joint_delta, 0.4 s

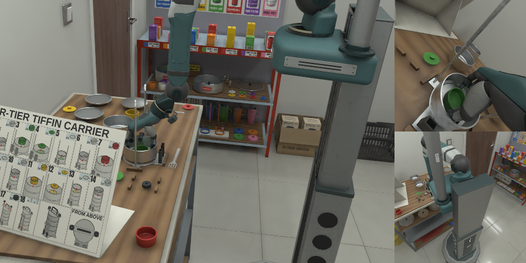R joints -16 76 103 -36 1, 533 150 946, -1 1 -100, 97 26 0, 40, tips 15 9 124, 15 84 126, 6 44 69. Torso joints 980. Base. Camera 98 1281 1620, 19 -87 -45, -97 -24 6

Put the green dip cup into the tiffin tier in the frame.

R500464532504500499t500501500i500500500m500500505
